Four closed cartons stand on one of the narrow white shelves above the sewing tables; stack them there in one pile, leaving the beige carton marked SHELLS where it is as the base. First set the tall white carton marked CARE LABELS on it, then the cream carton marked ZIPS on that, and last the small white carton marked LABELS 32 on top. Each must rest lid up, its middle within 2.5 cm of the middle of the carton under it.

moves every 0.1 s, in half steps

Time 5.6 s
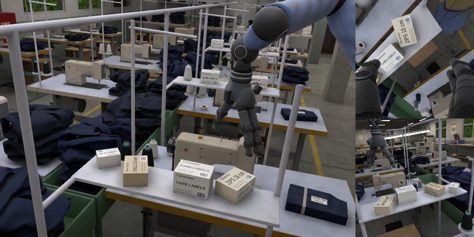C523 R547604463501600500547500412152t500408677i515590678m485590678e635501529

R504498499t500501500i500499500m500499500
R500496500500502500500t500509500i500491500m500491500e499498498
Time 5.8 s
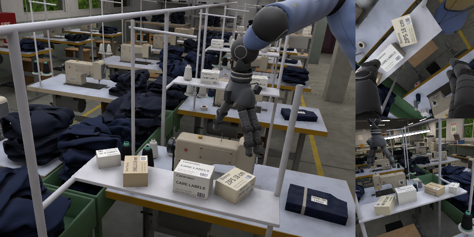C523 R547605463501600500547499412152t500409677i515589678m485589678e635501529

R496494506500506500500t500512500i500488500m500488500e505488490
R487500511500512500500t500511499i500489499m500489499e505480483
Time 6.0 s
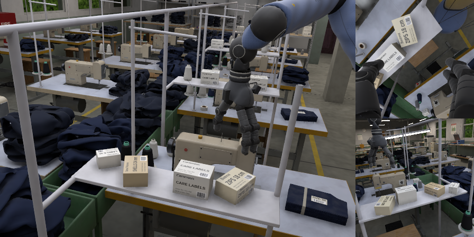C523 R546604464501600500544499410138t500419677i515579679m485579679e635499528

R481514518501518502500t500508499i500490499m500490499e496488489
R472528523501522502500t500506500i500489500m500489500e482508502
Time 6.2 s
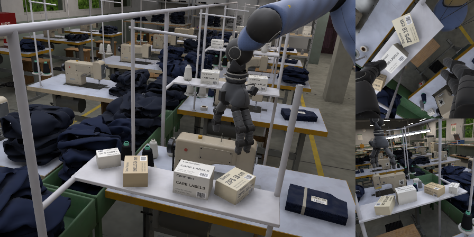C523 R543607466501600500538500407127t500424676i515573678m485573678e635497526

R467536527501526502500t500506500i500490500m500490500
R466542529500526500500t500506500i500495500m500495500
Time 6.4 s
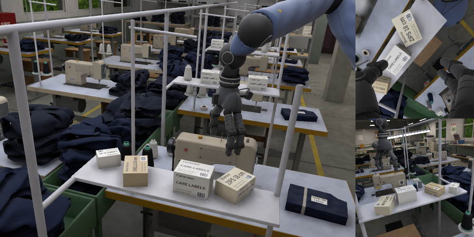C523 R539611469501600500528500404117t500427677i515567678m485567678e632499527

R466542529501526502500t500507500i500497500m500497500
R469542526501528502500t500500501i500496500m500496500
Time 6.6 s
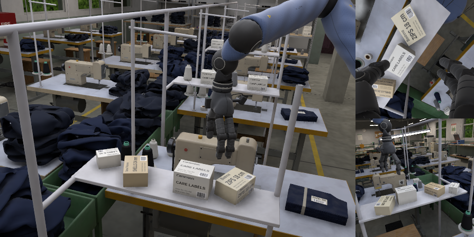C523 R535616473501600500519500402112t500431677i515566678m485566678e628502528

R470542524501528502500t500508502i500489501m500489501
R472542523501526502500t500502500i500499500m500499500
